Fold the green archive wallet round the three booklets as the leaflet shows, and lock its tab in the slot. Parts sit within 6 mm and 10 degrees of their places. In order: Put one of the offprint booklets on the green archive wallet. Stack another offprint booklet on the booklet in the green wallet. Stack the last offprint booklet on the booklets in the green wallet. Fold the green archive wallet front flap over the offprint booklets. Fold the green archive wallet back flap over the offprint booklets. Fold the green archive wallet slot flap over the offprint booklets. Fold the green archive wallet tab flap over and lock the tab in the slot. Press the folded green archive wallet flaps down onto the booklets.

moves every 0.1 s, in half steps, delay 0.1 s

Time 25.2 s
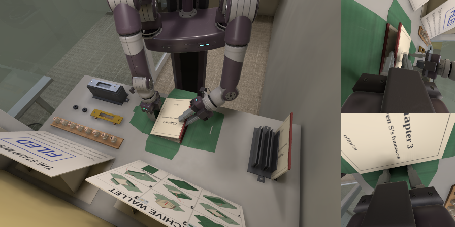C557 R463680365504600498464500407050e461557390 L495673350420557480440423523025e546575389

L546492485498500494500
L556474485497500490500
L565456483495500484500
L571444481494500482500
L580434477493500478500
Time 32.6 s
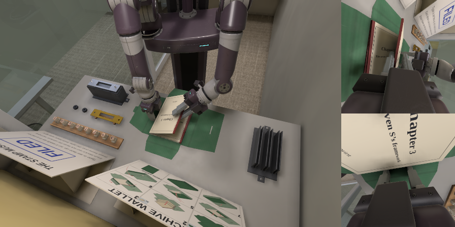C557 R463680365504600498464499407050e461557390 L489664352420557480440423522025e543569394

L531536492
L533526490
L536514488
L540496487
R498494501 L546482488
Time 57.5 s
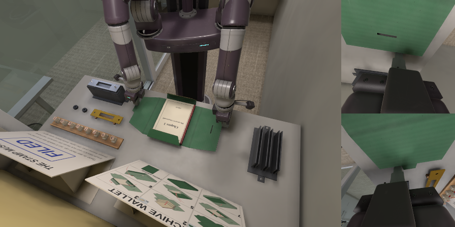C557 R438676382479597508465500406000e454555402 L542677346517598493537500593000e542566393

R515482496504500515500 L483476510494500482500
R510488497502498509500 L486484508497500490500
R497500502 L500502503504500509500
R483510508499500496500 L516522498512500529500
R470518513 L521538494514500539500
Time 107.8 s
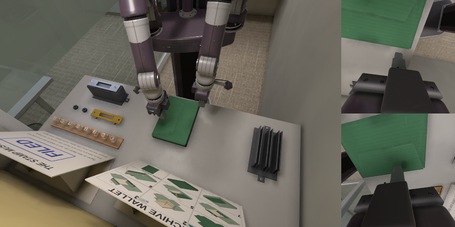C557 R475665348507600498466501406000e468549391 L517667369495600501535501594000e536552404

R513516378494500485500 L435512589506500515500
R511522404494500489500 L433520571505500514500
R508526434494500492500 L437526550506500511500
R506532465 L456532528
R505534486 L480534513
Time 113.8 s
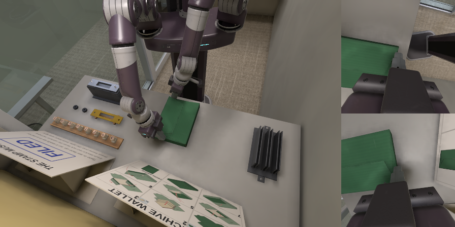C557 R474672330529595489466500406000e458565381 L487673387471595510535501594000e526559411

hold
hold
L501498504
L501494502
L499494496
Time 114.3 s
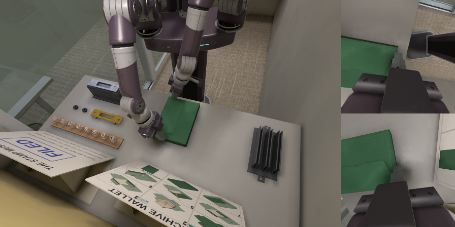C557 R474672330529595489466500406000e458565381 L487673387472595510535500594000e526559411

L497498492
L498506494
L499510498
L502508503
L502508506
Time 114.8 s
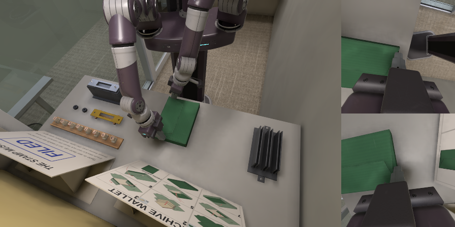C557 R474672330529595489466499406000e458565381 L486673386472595510535500594000e525560410

L503508508
L504508509
L504508509
hold
hold
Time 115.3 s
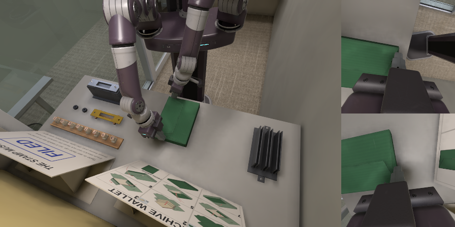C557 R474672330529595489466500406000e458565381 L487673387471595510535501594000e526559411

hold
R501492502 L502496503
R500478503 L502480503
R495452504 L506454498
R493438508 L512436499
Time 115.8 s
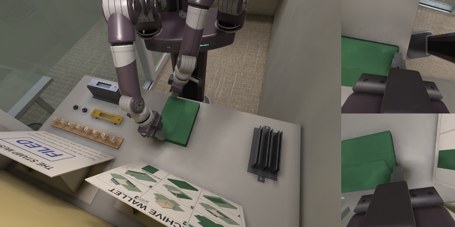C557 R473670330529595490466500406000e459563382 L487671387472595511535500594000e526558411

R496454508 L511454502
R499482506502500499500 L504482502
L501498502
R499500498
R498496507498500501540 L506496498499500498540
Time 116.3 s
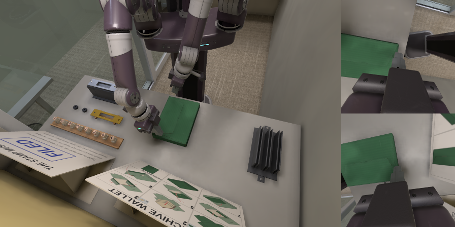C557 R472662330529595490466500406000e458558385 L488663386472595510535500594000e529552414

R490482530495502506540 L537486482491500494540
R480470553492502513540 L568474464483498490540
R474462565490502517540 L588468454479496488540
R473462568489502518540 L591466451478496487540
R472462566489502518540 L592468449476498485525
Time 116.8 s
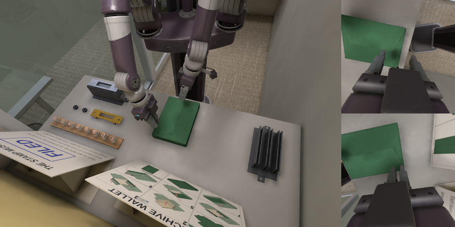C557 R468656341520596483465491407027e458548392 L502658378477597499533509594080e535547415

R472464566490502517540 L589468448476498485500
R471464564490502517540 L589466448476498485500
R471464567490502517515 L590466450478496484500
R471462567492502519500 L591466451478496484500
R473466563493502518500 L585466453479496486500
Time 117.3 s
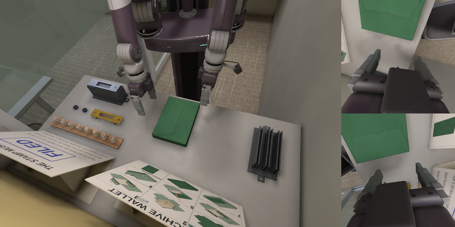C557 R461647357505596473465477409094e459533408 L524650364488597479533523591094e544541419

R483478540496502511500 L556478471486498491500
R492492516498500504500
hold
hold
hold
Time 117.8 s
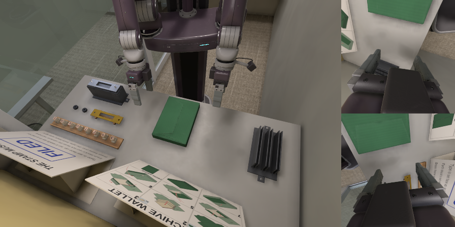C557 R458643364499595470467472410094e460528416 L533646359493596471534529589094e548539420

hold
hold
hold
hold
hold
hold
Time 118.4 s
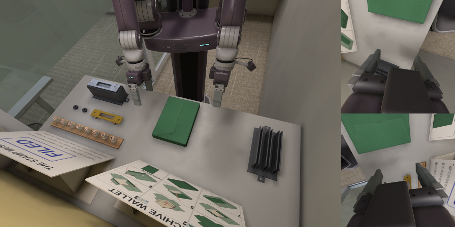C557 R458643364499596471467472410094e460528416 L533646359494596471534529589094e548539420

hold
hold
hold
hold
hold
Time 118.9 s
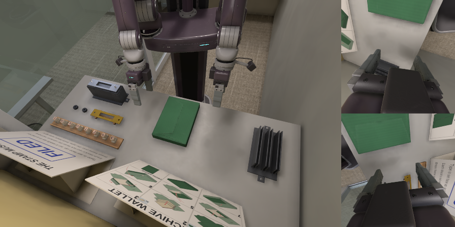C557 R458643364499596471467472410094e460528416 L533646359494596471534529589094e548539420

hold
hold
hold
hold
hold
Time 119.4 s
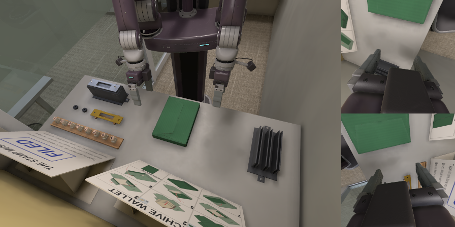C557 R458643364499596471467472410094e460528416 L533646359494596471534529589094e548539420

done
